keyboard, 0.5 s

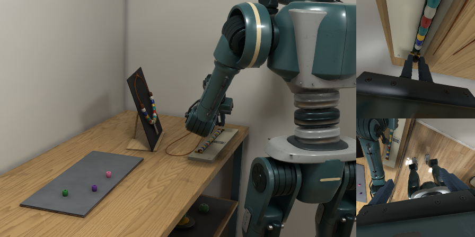R 299 240 1621, 0 100 0, 97 0 24, 110. L 185 548 1827, 18 87 47, -94 0 35, 15. Base. Camera 601, 1 28 96, 100 -4 0

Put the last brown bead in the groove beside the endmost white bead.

L> d2 f17 x2
